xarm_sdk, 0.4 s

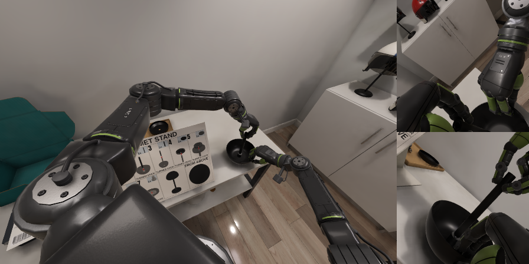R 571 69 50, 10 35 -93, 25 90 36, 0, tips 14 38 124, 24 50 124, 6 53 126, -10 43 56, -22 41 51. L 582 141 175, -1 0 -100, -76 65 1, 8, tips 15 -35 124, 23 -56 125, 6 -59 125, -10 -43 56, -22 -41 51. Base. Head 37 46. Camera 89 49 675, 55 41 -73, 60 -80 0
right.set_servo_cartesian([571.2, 68.7, 50.3, 158.6, -0.2, 164.4])
right.set_gripper_position(0)
right.move_thumb(14.0, 38.1, 124.3)
right.move_index(23.5, 50.4, 124.1)
right.move_middle(5.8, 52.7, 125.9)
right.move_ring(-10.3, 42.8, 56.2)
right.move_little(-21.9, 41.4, 51.1)
left.set_servo_cartesian([582.1, 140.8, 175.0, 179.5, -0.1, -130.9])
left.set_gripper_position(69)
left.move_thumb(15.1, -34.7, 124.0)
left.move_index(23.3, -56.4, 124.5)
left.move_middle(6.3, -58.5, 124.9)
left.move_ring(-10.0, -42.5, 55.9)
left.move_little(-21.7, -41.5, 51.2)
base.move(0.0, 0.0, 0.0)
head.move(36.9, 46.4)

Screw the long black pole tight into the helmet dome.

right.set_servo_cartesian([571.1, 68.8, 50.1, 158.7, -0.2, 164.4])
right.set_gripper_position(4)
right.move_thumb(14.8, 48.8, 120.9)
right.move_index(21.5, 43.1, 120.8)
right.move_middle(5.5, 48.2, 123.9)
right.move_ring(-10.6, 42.3, 55.7)
right.move_little(-21.5, 41.3, 51.0)
left.set_servo_cartesian([583.8, 142.5, 174.7, 180.0, 0.0, -166.3])
left.set_gripper_position(0)
left.move_thumb(12.7, -43.7, 121.3)
left.move_index(22.5, -51.8, 122.8)
left.move_middle(6.1, -52.9, 122.7)
left.move_ring(-10.1, -42.8, 55.5)
left.move_little(-21.3, -41.5, 51.2)
